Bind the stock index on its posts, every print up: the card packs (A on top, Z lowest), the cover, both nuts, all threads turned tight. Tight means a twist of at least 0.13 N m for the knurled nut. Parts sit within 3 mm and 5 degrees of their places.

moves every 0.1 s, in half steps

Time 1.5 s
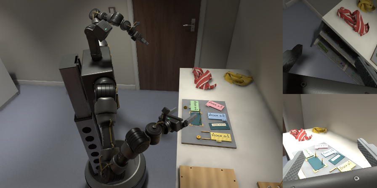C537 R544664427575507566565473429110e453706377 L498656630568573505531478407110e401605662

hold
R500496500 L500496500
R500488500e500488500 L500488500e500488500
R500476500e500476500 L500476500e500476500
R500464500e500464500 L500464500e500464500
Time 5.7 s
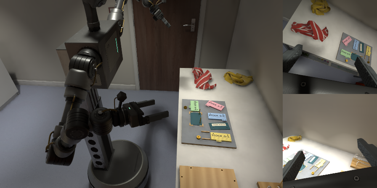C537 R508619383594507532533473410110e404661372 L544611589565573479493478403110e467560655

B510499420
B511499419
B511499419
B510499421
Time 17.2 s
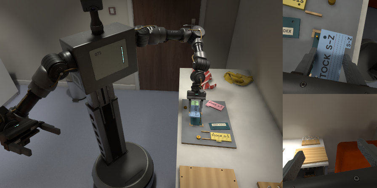C537 R417619350593507465468473409110e330661407 L571712479493590457401500517054e581620564

L501504502
L501504502
hold
hold
hold
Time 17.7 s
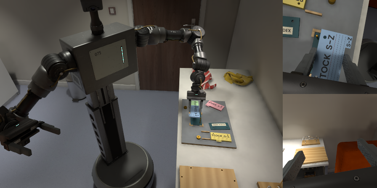C537 R417619350593507465468473409110e330661407 L571713480493590457401500517054e581621564

L500500500
L504500499
L510500497
L512500497
L512500497
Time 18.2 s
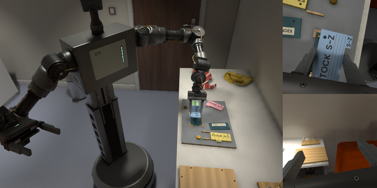C537 R417619350593507465468473409110e330661407 L573713479493590457401500517054e581621564

L511500495
L511500495
L510502497
L508504498
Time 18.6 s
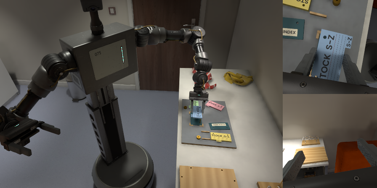C537 R417619350593507465468473409110e330661407 L575713478493590457401500517054e581621563

L506506498
L502510499
L501512502
L501512502
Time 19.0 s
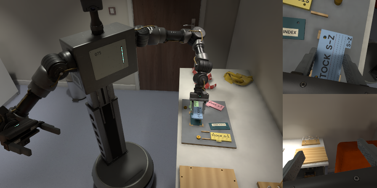C537 R417619350594507465468473409110e330661407 L576715478493590457401500517054e581622562

L500498500
hold
hold
hold
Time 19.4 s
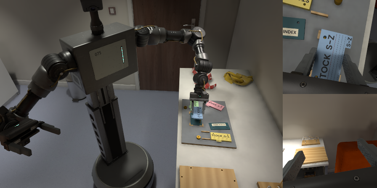C537 R417619350594507465468473409110e330661407 L576715478493590457401500517054e581622562

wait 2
L500498500
hold
L500496500
hold
L500500500
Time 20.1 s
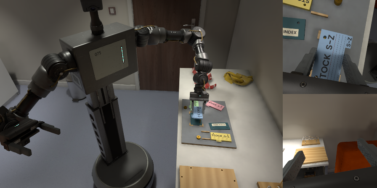C537 R417619350594507465468473409110e330661407 L576714478493590457401500517054e581621562

L500504500
L500510500
L500512500
L500512500
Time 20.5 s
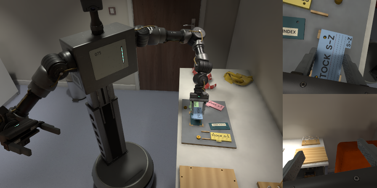C537 R417619350593507465468473409110e330661407 L576716478493590457401500517054e581622562

L500510500
L500512500
L500500500
hold
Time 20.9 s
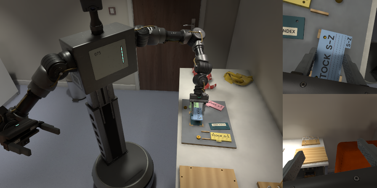C537 R417619350594507465468473409110e330661407 L576717478493590457401500517054e581623562

hold
hold
hold
L498498501
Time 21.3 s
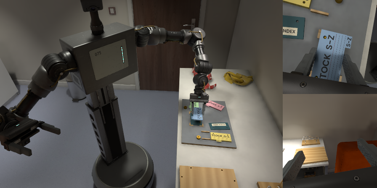C537 R417619350593507465468473409110e330661407 L576717478493590457401500517054e581623562

hold
L500494500496498501500
L500492500492498502500
hold
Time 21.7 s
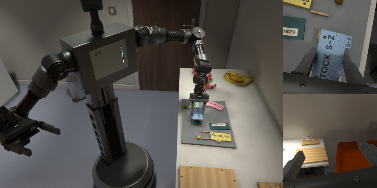C537 R417619350594507465468473409110e330661407 L576716478492589455401500516054e581622563

hold
hold
L500502500
L500506500
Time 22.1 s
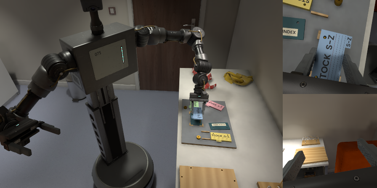C537 R417619350593507465468473409110e330661407 L576716478492588454401500516054e580622564

L500508500
L500510500
L500510500
L500512500
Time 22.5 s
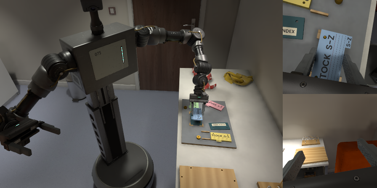C537 R417619350593507465468473409110e330661407 L576718478492588454401500516054e580623563

L500512500
L501512502
L499510502
L498510501
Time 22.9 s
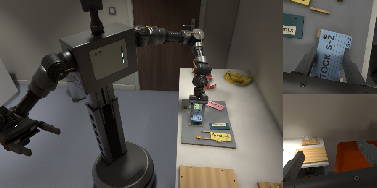C537 R417619350594507465468473409110e330661407 L576720478492588454401500516054e580625563

L500510500
L500512500
L500512500
L500512500
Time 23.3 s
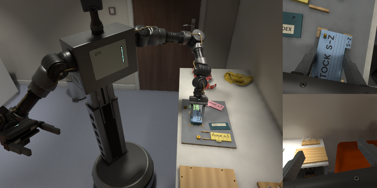C537 R417619350593507465468473409110e330661407 L576723478492588454401500516054e580626562

L500510500
L498510501
L500510500
L500510500
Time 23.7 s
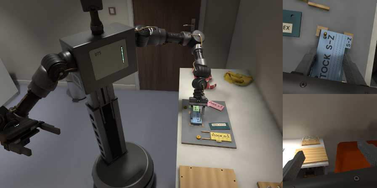C537 R417619350594507465468473409110e330661407 L576725478492588454401500516054e580627561

L500510500
hold
hold
hold
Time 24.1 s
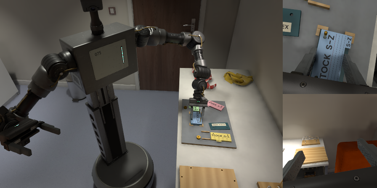C537 R417619350593507465468473409110e330661407 L576726478492588454401500516054e580628561

L500500500500500500510
hold
hold
hold
L501498502
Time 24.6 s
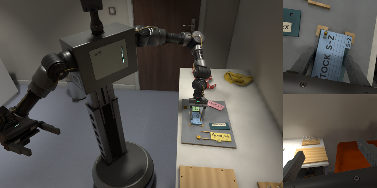C537 R417619350594507465468473409110e330661407 L576726478492588454401500516064e580628561

L501492502
L500480500
L500460500
L500444508500500500507
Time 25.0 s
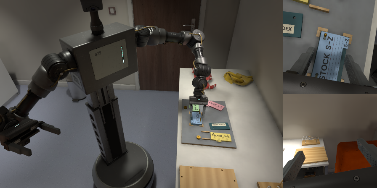C537 R417619350593507465468473409110e330661407 L576721478492588454401500516064e580626562

L503438534502502499500
L505444567504502499500
L509466597506500500500
L512488615508500500500
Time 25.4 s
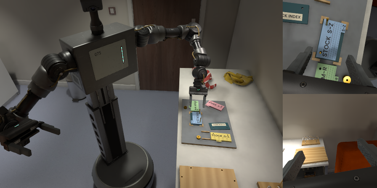C537 R417619350594507465468473409110e330661407 L577712493493590457401500516071e577618574

L511504619508500498500
L511514611508500498500
L507528581
L506538546504500499500
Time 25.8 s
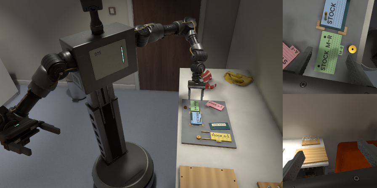C537 R417618351594507465468473409110e330661407 L579715513494592461401500516071e571613587

L503534518
L501524504
hold
hold
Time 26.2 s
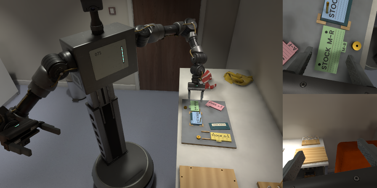C537 R417619350593507465468473409110e330661407 L580720514494592461401500516071e571614586

hold
hold
L500502500
L500510500
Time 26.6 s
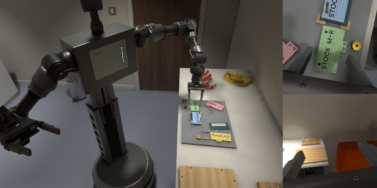C537 R417619350594507465468473409110e330661407 L579720514494592461401500516071e571614586

L498520501
L500530500
L500536500
L500530500
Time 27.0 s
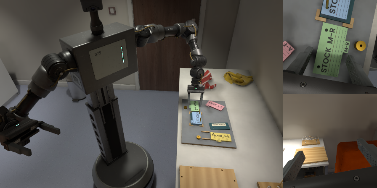C537 R417619350594507465468473409110e330661407 L579726514494592461401500516071e572617584

L501520502
L500508500
hold
hold
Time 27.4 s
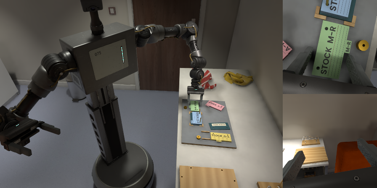C537 R417619350594507465468473409110e330661407 L579728514494592461401500516071e573618583

L500500500500500500473
hold
hold
hold
hold
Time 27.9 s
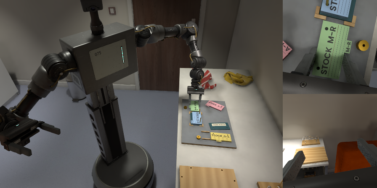C537 R417619350594507465468473409110e330661407 L579728514494592461401500516054e573618583

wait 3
L500492500
L500482500
L500464500
L499448498
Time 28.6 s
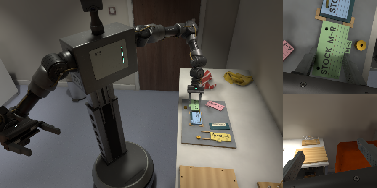C537 R417619350593507465468473409110e330661407 L579724514494592461401500516054e572616584

L499434488
L497428472
L494444438
L492470407e534514441
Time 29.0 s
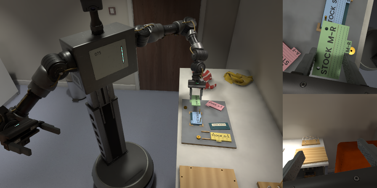C537 R417618351594507465468473409110e330661407 L579711508494592461401500516054e572613586

L493490388
L496498389500502500500
L493508411
L491512436
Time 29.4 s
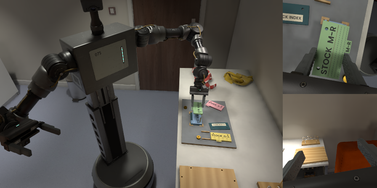C537 R417619350593507465468473409110e330661407 L577710487493592462401500517054e580618569

L496514468
L497512490
hold
L500502500
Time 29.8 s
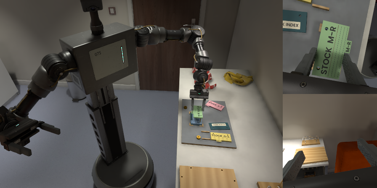C537 R417619350594507465468473409110e330661407 L576713483493592461401500517054e581620565

hold
hold
L500502500
L500506500
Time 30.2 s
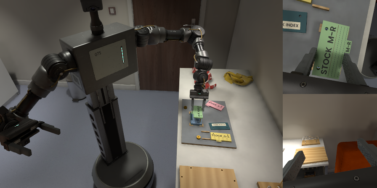C537 R417619350594507465468473409110e330661407 L576713482493592461401500517054e581620564

L500510500
L500512500
L500512500
L500512500
